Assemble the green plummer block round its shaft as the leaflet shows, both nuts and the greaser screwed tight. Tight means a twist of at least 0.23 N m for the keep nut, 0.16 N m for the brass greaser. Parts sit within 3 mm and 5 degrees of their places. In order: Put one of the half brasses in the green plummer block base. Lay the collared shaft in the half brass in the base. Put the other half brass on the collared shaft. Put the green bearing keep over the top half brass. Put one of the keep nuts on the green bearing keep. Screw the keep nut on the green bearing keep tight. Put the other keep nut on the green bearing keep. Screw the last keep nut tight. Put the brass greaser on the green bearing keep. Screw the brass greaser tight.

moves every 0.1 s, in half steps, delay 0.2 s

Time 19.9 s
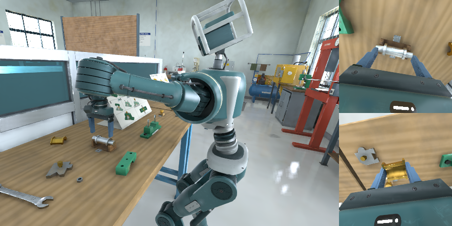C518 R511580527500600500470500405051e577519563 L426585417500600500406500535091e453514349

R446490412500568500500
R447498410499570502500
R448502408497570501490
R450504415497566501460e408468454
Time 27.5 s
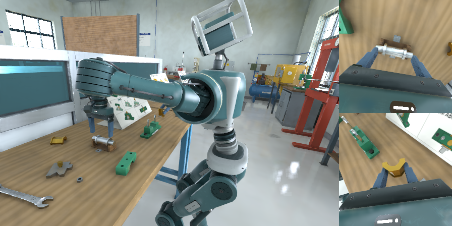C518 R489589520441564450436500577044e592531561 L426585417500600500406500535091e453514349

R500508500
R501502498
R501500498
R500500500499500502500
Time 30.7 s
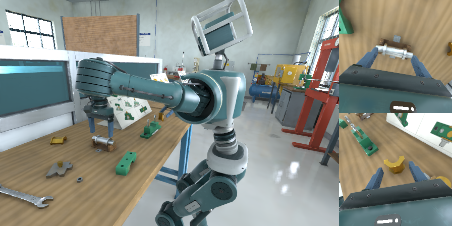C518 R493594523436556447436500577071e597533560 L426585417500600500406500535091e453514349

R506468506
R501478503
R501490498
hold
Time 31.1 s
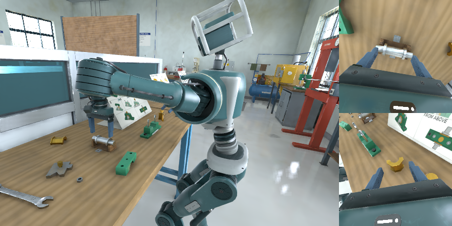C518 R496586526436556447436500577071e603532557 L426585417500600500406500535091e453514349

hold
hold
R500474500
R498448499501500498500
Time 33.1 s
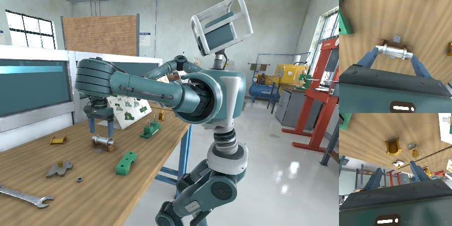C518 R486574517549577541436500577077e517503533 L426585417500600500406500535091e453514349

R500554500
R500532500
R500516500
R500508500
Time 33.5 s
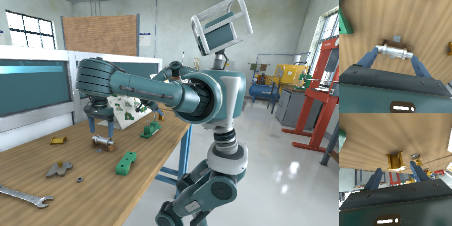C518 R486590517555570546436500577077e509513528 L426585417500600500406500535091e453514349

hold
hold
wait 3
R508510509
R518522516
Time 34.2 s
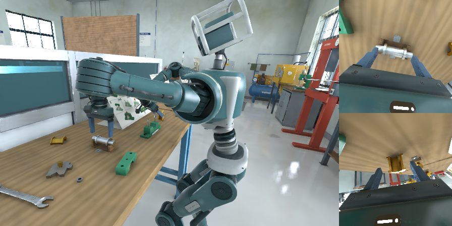C518 R486592517554571545436500577077e509514528 L426585417500600500406500535091e453514349

R521526519
R520526517
R517522514
R512516510
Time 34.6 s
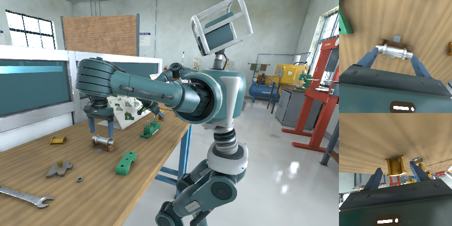C518 R489596519554571545436500577077e510515531 L426585417500600500406500535091e453514349

R506510506
hold
hold
hold
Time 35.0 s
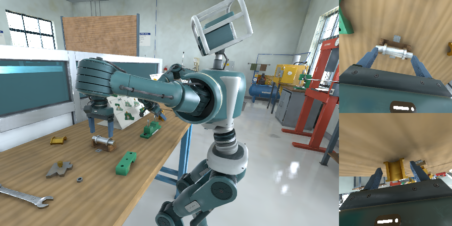C518 R491599522554571545436500577077e511517533 L426585417500600500406500535091e453514349

R500500500500500500460
R500500500500500500460
R500500500500500500460
R500500500500500500460
R500500500500500500460
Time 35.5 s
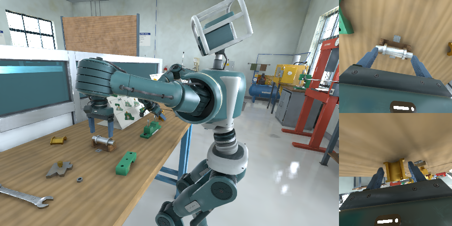C518 R491600522554571545436500577062e511517533 L426585417500600500406500535091e453514349

R500500500500500500460
R500500500500500500490
R500500500500500500490
R500486500500500500490
R500464500499500502500
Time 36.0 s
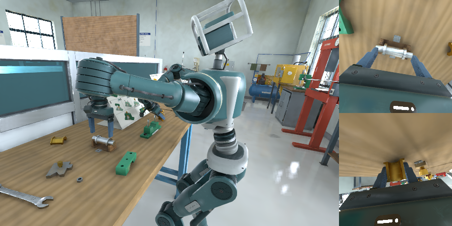C518 R491600522554571545436500577044e511517533 L426585417500600500406500535091e453514349

R500456500492500512500
R497466497476500528500
R495484496466500540500
R494496494463500545500e586478565
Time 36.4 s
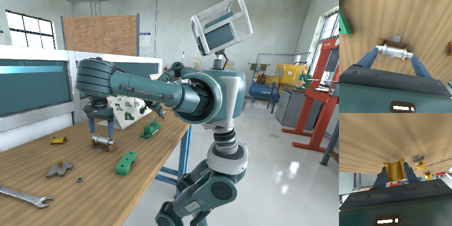C518 R491594522551574544436500576044e515512535 L425585417500600500406500535091e453514349

R494502494460500546500
R492502493460500546500
R494502494460500548500
R494498494460498548500
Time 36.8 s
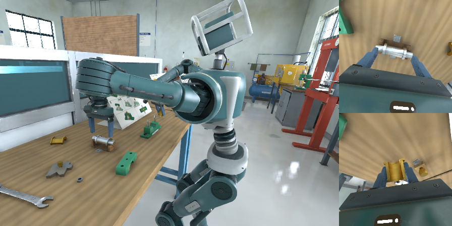C518 R490592521524595520435500576044e533508549 L426585417500600500406500535091e453514349

R494498494460500546500
R491496495460500546500
R493494496462500547500
R495494494462500547500
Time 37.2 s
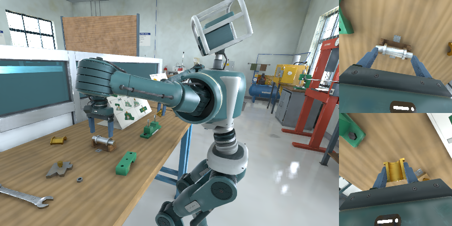C518 R489593519488599489435500576044e558516561 L426585417500600500406500535091e453514349

R495496494463500543500
R497500497467500538500
R498506499477500526500
R498514499489500513500
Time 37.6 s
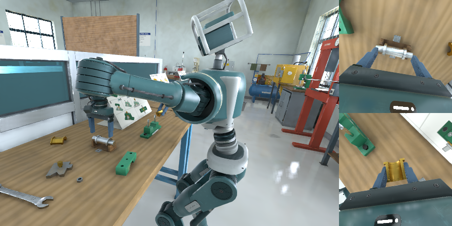C518 R487592518456582462435500576044e579527563 L426585417500600500406500535091e453514349

R498516499
R500512500
R500504500500500500500
hold
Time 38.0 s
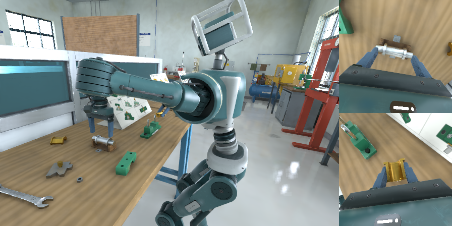C518 R487594518446571454435500576044e584530563 L426585417500600500406500535091e453514349

hold
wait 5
R502510501
R502518501501500498500
R500520500e488498505
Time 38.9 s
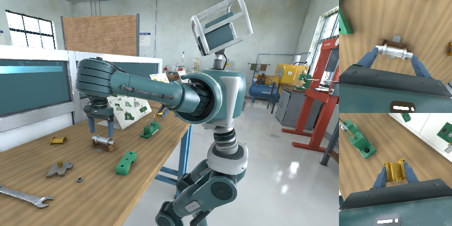C518 R487595518446571454435500576044e584531563 L426585417500600500406500535091e453514349

R500518500e489498503
R499514502
R502510501
hold
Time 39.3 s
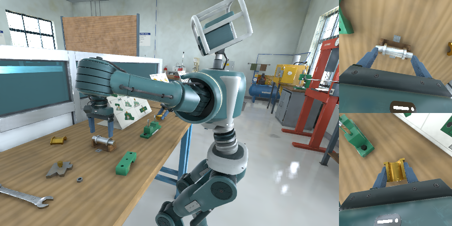C518 R487599518447571455435501576044e582531563 L426585417500600500406500535091e453513349

R500500500
hold
R500500500500500500526
hold
hold
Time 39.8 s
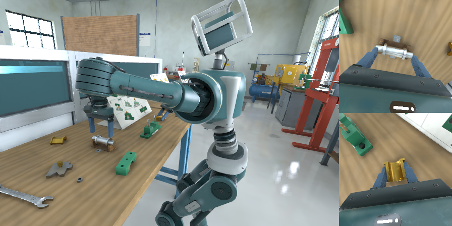C518 R487601518447572455435501576044e582531563 L426585417500600500406500535091e453514349

R500500500
hold
hold
hold
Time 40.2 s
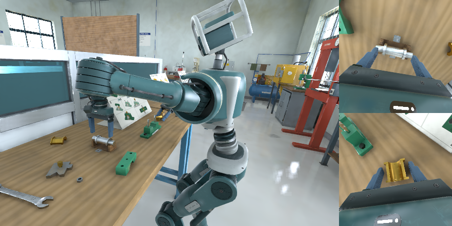C518 R487601518447572455435501576070e582531563 L426585417500600500406500535091e453514349

hold
R508490507
R517478514
R520470517
R520468517
R517462514
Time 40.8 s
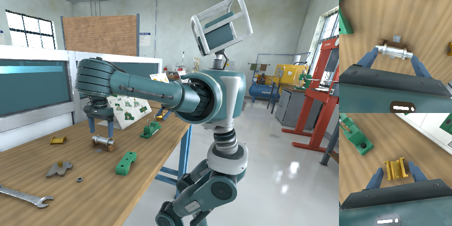C518 R488598519447572455435500576070e585531563 L426585417500600500406500535091e453514349

R510460507
R505468504
R502478501
R500488500
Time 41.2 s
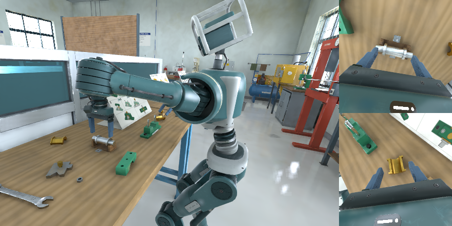C518 R492590522447572455435500576070e592530561 L426585417500600500406500535091e453514349

hold
hold
hold
R501486498503490497500
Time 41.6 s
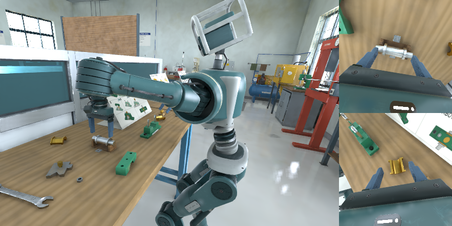C518 R492587522447572455435501576070e593530561 L426585417500600500406500535091e453514349

R500476494509476492500
R501484492517458486500
R501498492524442483500e416474513
R499504491529434482500e407466510
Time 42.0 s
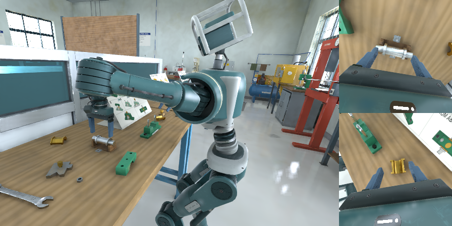C518 R492584521456576452426500568070e591529561 L426585417500600500406500535091e453514349

R499504491530432484500e405468503
R500504494533432489500e417472497
R497502497533432494503
R494504498534434498500
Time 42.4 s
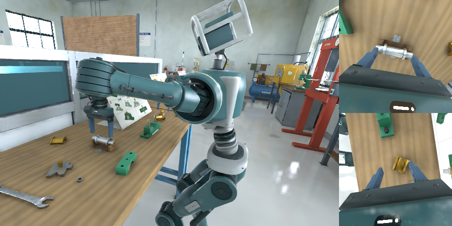C518 R492585520489589456403500524070e572523563 L426585417500600500406500535091e453514349

R492502499534434505500
R492502499533434508500
R490504499530436510500e462478488
R490514499525444512500
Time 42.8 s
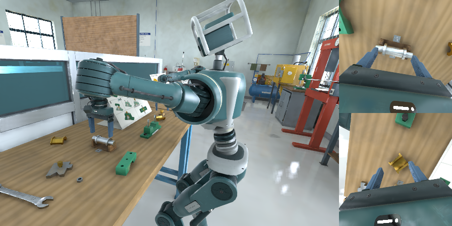C518 R491585519505598480404500473070e557518561 L426585417500600500406500535091e453514349

R490522499519454512500
R494526498512472508500
R496524499505488504500
R500516500502496501500
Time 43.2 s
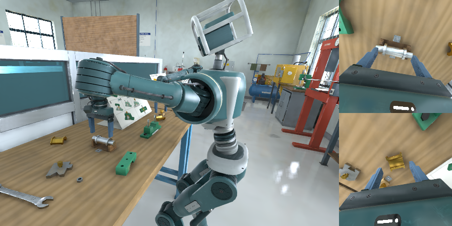C518 R489589519501600498422500438073e550515559 L426585417500600500406500535091e453514349

R500506500
hold
hold
R500500500
hold
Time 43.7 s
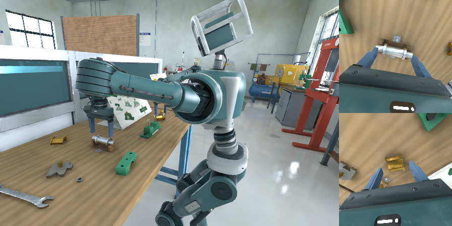C518 R489591519500600500424500435073e549517559 L426585417500600500406500535091e453514349

hold
R501518503
R501534503
R501542503
R499540502
R500534500
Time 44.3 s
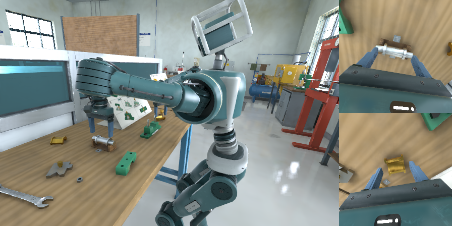C518 R489596519500600500424500435073e549518559 L426585417500600500406500535091e453514349

R500522500
R500512500
hold
hold
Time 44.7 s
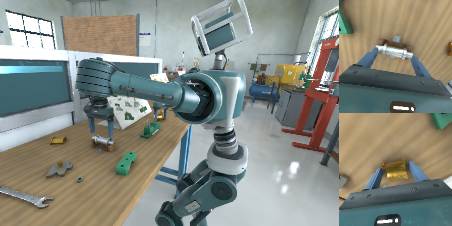C518 R489603520500600500424500435073e547522559 L426585417500600500406500535091e453514349

hold
R500500500500500500460
R500500500500500500460
R500500500500500500460
R500500500500500500460
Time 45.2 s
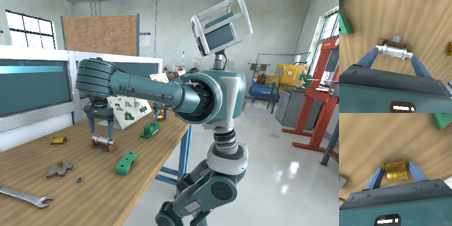C518 R489603520500600500424500435066e547522559 L426585417500600500406500535091e453514349

R500500500500500500460
R500500500500500500490
R500488500500500500490
R500464500500500500490e508478501
R500434500e516466501
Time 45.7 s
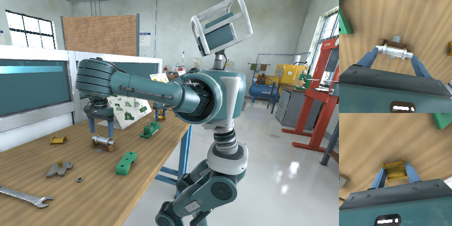C518 R489603520500600500424500435051e547522559 L426585417500600500406500535091e453514349

R500408500500502500500e521462500
R498398487500508500500e512458495
R492402466500518500500e492454487
R485422441500532500500e467454477
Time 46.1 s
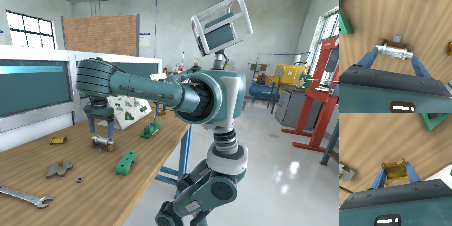C518 R489590520500600500423500436051e550516559 L426585417500600500406500535091e453514349

R481452416500548500500e442460465
R478478398498558499500e428466456
R475492393498560499500e422470448
R473498393497562501500e422472442
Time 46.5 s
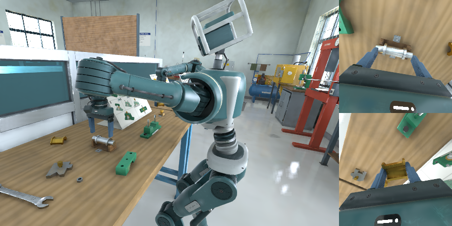C518 R486573508500600501410500456051e544506554 L426585417500600500406500535091e453514349

R475500393497562501500e424474434
R477502394500562500500
R476510396500560500500
R480528418497546501500
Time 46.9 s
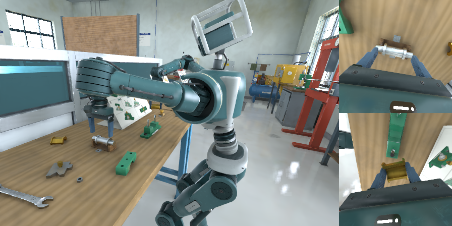C518 R481573484500600500400500500051e527500541 L426585417500600500406500535091e453514349

R489550455497526501500
R497554484499512502500
R499538497
R500520500
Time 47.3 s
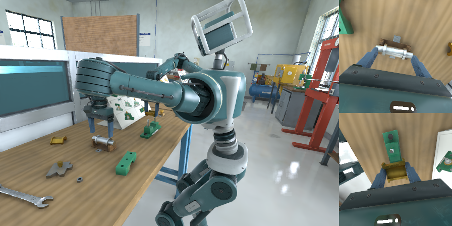C518 R477579467501600500406500534051e514500528 L426585417500600500406500535091e453514349

R500510500
hold
hold
hold
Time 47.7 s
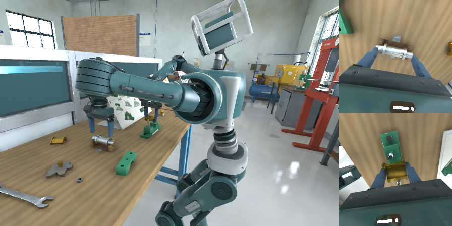C518 R477585467500600500406500535051e512503527 L426585417500600500406500535091e453514349

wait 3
R503512505
R505526510e501508504
R506532508e497510501
R503528505e496512501
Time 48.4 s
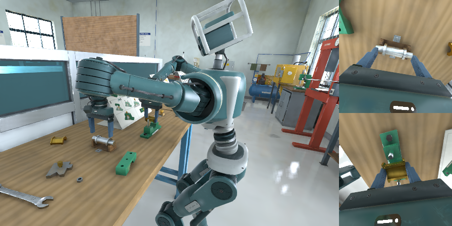C518 R477587467500600500406500535051e512503528 L426585417500600500406500535091e453514349

R502528501e492514498
R500526500e492514498
R500524500e493510496
R500520500
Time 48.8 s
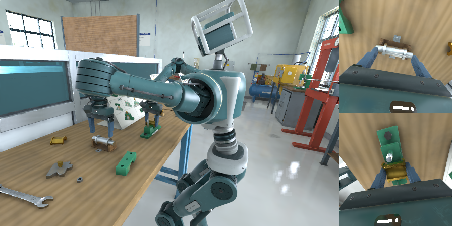C518 R478594468500600500406500535051e511506528 L426585417500600500406500535091e453514349

R500510500
hold
hold
R500502500500500500515
hold
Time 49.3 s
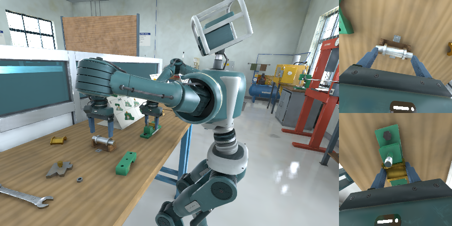C518 R478597468500600500406500535051e510508527 L426585417500600500406500535091e453514349

hold
hold
hold
hold
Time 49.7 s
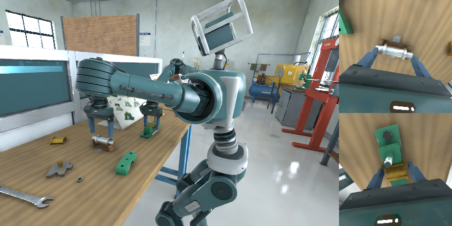C518 R478597468500600500406500535066e510508527 L426585417500600500406500535091e453514349

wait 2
R500478500 L504512508
R500450500 L508524513500502500500
R499422502 L507526511
R502408507500498500500 L503520503
R505414531500492500500 L500512500
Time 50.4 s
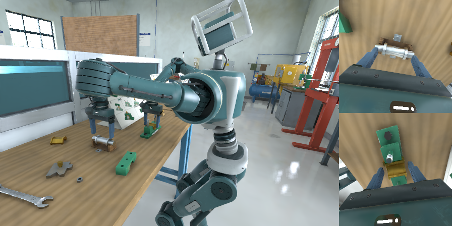C518 R478592468500600500406500535066e511505528 L426587418500600500407500536091e452514350

R510436562501484498496
R511466590501480498500
R513490603500476500497e567508566
R514502607500474500500e570514562 L500500500
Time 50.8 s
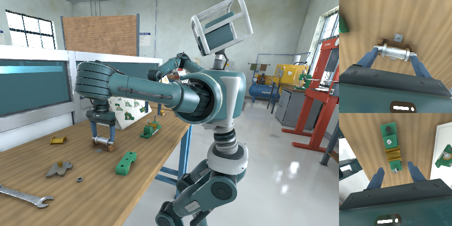C518 R479575475500600500404500529062e520499534 L427590419500600500407500536091e452516351

R514500607500474500500
R514500607503476499500
R516502608503476499496
R516502608501474498500
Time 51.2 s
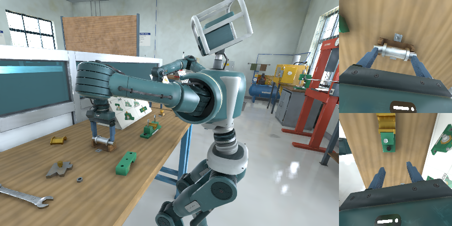C518 R482573498500600499401500511059e536502549 L427590419500600500407500536091e452516351

R513500609500474500497e564520529
R514500607502474501500e560516523
R514500607502474501500e553518519
R513514603503476499500
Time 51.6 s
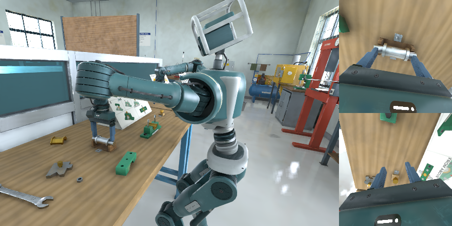C518 R485574522500600499400500492052e551507557 L427590419500600500407500536091e452516351

R512528594503478499500
R508546566502484501500
R506556535500492500497
R502548513
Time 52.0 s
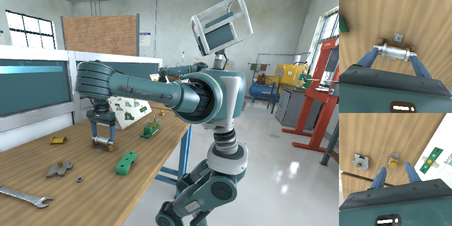C518 R488576544500600500404500474052e560513561 L427590419500600500407500536091e452515351

R499532502
R499516497
hold
hold
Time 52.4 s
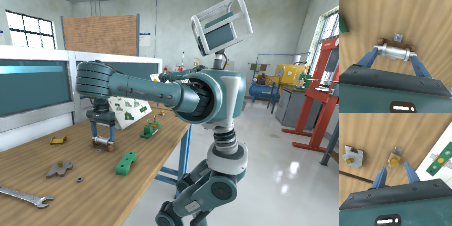C518 R488586549500600500405500470049e561517562 L427590419500600500407500536091e452515351

hold
L500500500500500500460
L500500500500500500460
L500500500500500500460
L500500500500500500460
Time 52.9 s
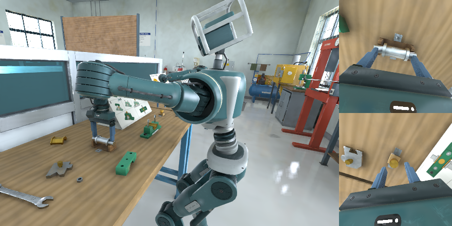C518 R488587549500600500405500470049e561517562 L427590419500600500407500536087e452515351

L500500500500500500460
L500500500500500500490
L500488500500500500490
L500466500500500500490
